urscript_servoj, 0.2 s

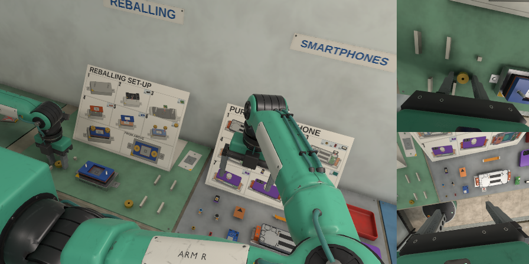R joints 9 114 -1 116 115 -87 23, 417 -489 256, 0 0 -100, 0 -100 0, 110. L joints 82 43 -96 125 -101 84 82, 444 149 17, 0 1 -100, -1 -100 -1, 44. Torso joints 610. Base. Camera -125 -486 793, 76 19 -61, 32 -94 11
servoj([0.1495, 1.9878, -0.0153, 2.0191, 2.0047, -1.5178, 0.4024]) # right
rq_move(0) # right
servoj([1.4353, 0.7537, -1.6795, 2.1734, -1.7694, 1.4697, 1.4273]) # left
rq_move(153) # left
set_torso([0.610])
set_base([0.000, 0.000, 0.0000])

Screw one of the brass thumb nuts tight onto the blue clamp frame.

servoj([1.4300, 0.7589, -1.6787, 2.1747, -1.7738, 1.4613, 1.4238]) # left
rq_move(217) # left
set_base([0.000, 0.000, -0.0005])
